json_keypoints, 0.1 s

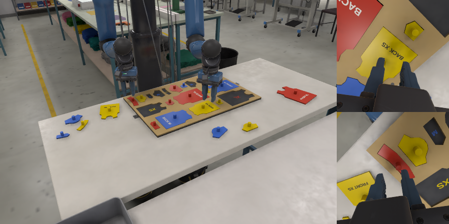R 292 -192 63, 0 0 -100, 34 94 0, 30. L 477 133 61, 0 0 -100, 76 65 0, 30. Base. Camera 1391 -328 630, -81 24 -53, 31 95 -4
{"right": {"points": [292.0, -192.2, 182.6, 283.7, -215.6, 62.6, 300.5, -168.9, 62.6]}, "left": {"points": [476.5, 133.4, 181.5, 496.0, 149.7, 61.6, 458.1, 117.3, 61.4]}, "base": [0.0, 0.0, 0.000]}

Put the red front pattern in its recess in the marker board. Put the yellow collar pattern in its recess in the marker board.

{"right": {"points": [304.2, -218.2, 182.4, 294.0, -240.9, 62.4, 314.4, -195.7, 62.3]}, "left": {"points": [480.8, 179.3, 181.2, 499.4, 195.5, 61.1, 461.2, 163.4, 61.2]}, "base": [0.0, 0.2, 0.000]}
